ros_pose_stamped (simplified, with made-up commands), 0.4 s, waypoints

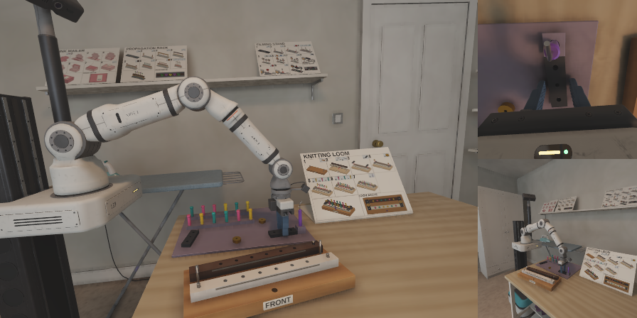R 710 35 30, 0 -1 -100, 12 -99 1, 41. Base. Camera 550 -695 406, 2 99 -15, 100 -3 -6
pose: {position: {x: 0.7103, y: 0.0353, z: 0.0296}, orientation: {x: 0.998, y: 0.059, z: 0.001, w: 0.003}}
gripper: {position: 0.0413}
base: {forward: 0.0000, left: 0.0000, turn_left: 0.000}

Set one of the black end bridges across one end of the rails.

pose: {position: {x: 0.7105, y: 0.0353, z: 0.0222}, orientation: {x: 0.998, y: 0.059, z: 0.001, w: 0.003}}
